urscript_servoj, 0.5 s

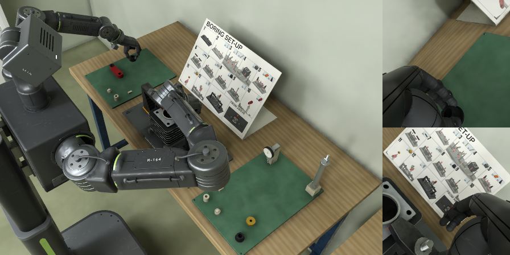R joints 106 48 -103 129 61 -70 79, 464 -103 202, -1 3 -100, 98 18 0, 37, tips 12 15 105, 20 64 105, 5 64 105, -8 34 56, -18 33 50. L joints 92 69 -116 82 93 -29 3, 568 430 56, 0 -1 -100, -98 18 0, 15, tips 13 -24 105, 20 -48 106, 5 -54 105, -8 -36 49, -18 -35 44. Torso joints 707. Base. Camera -61 -804 1162, 40 51 -76, 79 -61 0
servoj([1.8473, 0.8343, -1.8014, 2.2597, 1.0661, -1.2270, 1.3760]) # right
rq_move(139) # right
set_thumb([0.012, 0.015, 0.105]) # right
set_index([0.020, 0.064, 0.105]) # right
set_middle([0.005, 0.064, 0.105]) # right
set_ring([-0.008, 0.034, 0.056]) # right
set_little([-0.018, 0.033, 0.050]) # right
servoj([1.6020, 1.2033, -2.0234, 1.4313, 1.6158, -0.5085, 0.0543]) # left
rq_move(209) # left
set_thumb([0.013, -0.024, 0.105]) # left
set_index([0.020, -0.048, 0.106]) # left
set_middle([0.005, -0.054, 0.105]) # left
set_ring([-0.008, -0.036, 0.049]) # left
set_little([-0.018, -0.035, 0.044]) # left
set_torso([0.707])
set_base([0.000, 0.000, 0.0000])

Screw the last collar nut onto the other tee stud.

servoj([1.8184, 1.2387, -1.8670, 2.3089, 1.1694, -0.9488, 0.7602]) # right
rq_move(140) # right
set_thumb([0.012, 0.014, 0.105]) # right
set_index([0.020, 0.063, 0.105]) # right
set_middle([0.005, 0.064, 0.106]) # right
set_ring([-0.008, 0.033, 0.055]) # right
servoj([1.8096, 1.2378, -2.0523, 1.8270, 1.1344, -0.7921, 0.8081]) # left
rq_move(254) # left
set_thumb([0.014, -0.033, 0.102]) # left
set_index([0.019, -0.043, 0.104]) # left
set_middle([0.005, -0.049, 0.103]) # left
set_ring([-0.008, -0.036, 0.048]) # left
set_little([-0.018, -0.035, 0.042]) # left
set_base([0.000, 0.000, 0.0001])
